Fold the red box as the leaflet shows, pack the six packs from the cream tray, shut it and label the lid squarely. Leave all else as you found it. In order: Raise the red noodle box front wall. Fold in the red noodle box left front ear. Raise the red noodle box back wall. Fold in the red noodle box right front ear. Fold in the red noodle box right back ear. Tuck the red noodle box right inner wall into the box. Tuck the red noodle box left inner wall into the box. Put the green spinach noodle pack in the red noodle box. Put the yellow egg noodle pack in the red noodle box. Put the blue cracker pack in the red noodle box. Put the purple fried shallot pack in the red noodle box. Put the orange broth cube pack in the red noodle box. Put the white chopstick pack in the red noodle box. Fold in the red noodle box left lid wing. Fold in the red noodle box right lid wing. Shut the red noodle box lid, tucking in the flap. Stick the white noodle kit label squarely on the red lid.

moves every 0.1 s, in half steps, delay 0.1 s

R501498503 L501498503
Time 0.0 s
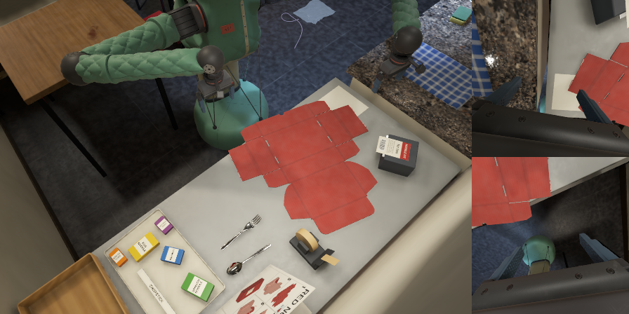C560 R466742449500600500414500449110e343708469 L630753477500600500414500449110e649716601

B502497500
B507490501
B514481503
R495500496 B520472505
L494498495 B526464505
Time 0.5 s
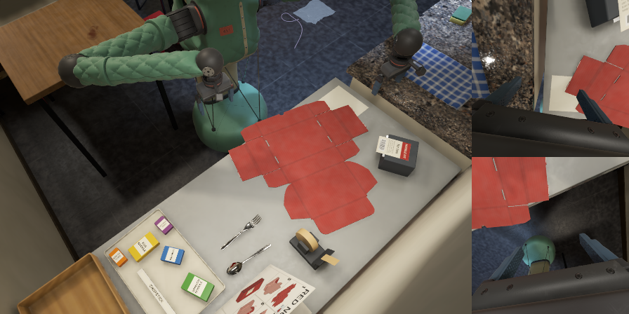C560 R464742439500600500415500448110e341708460 L627753469500600500414500448110e645716594

B530458506
B533454507
B534452507
B533453506
B530457506
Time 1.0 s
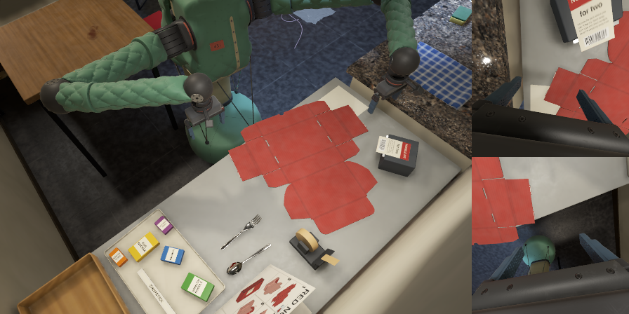C560 R457742415500600500416500446110e333708431 L620753448500600500416500446110e635716573

B527462505
B523468504
B516478503
B508488501
hold
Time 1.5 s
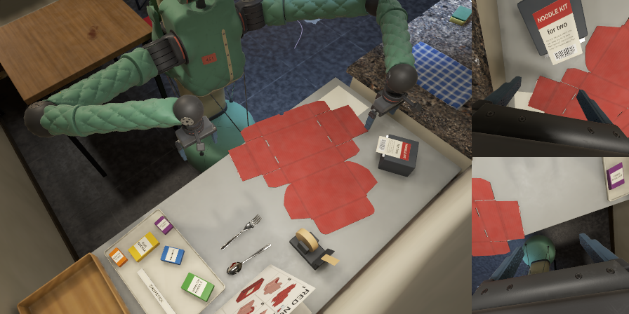C560 R453743399500600501416500445110e329707414 L615753434500600501416500445110e629716560

hold
hold
hold
hold
hold
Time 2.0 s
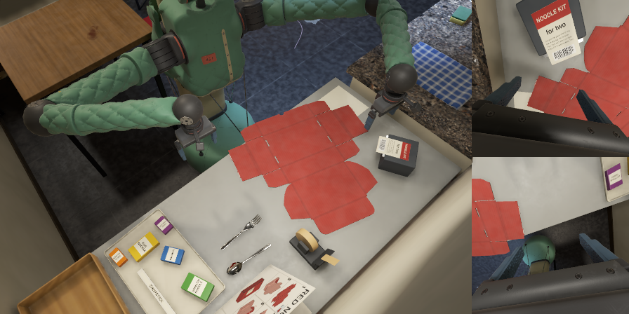C560 R452742399500600500416500445110e329708413 L615753434500600500416500445110e628716559

hold
R500496504
R501494503
R501490503e510492494 L499492502e498498486
R501484503e510484494 L499484502e498490486
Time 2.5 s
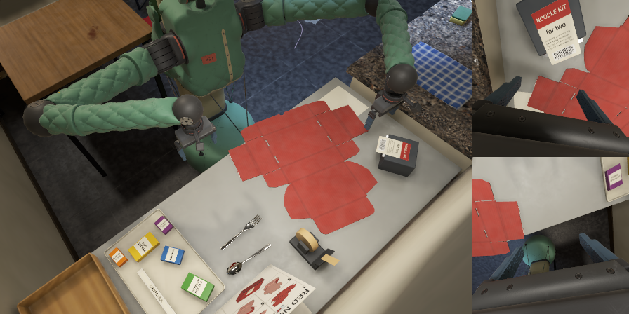C560 R453742399500600500416500445110e329707414 L615753434500600500416500445110e628716559

R499476502e510476494 L499474502e498482486
R498468504e510470494 L501468503e497476487
R500460504e510464494 L501460503e497468487
R501454503e510460494 L500454504e497464487
R501448503e513456493 L498450504e496462485
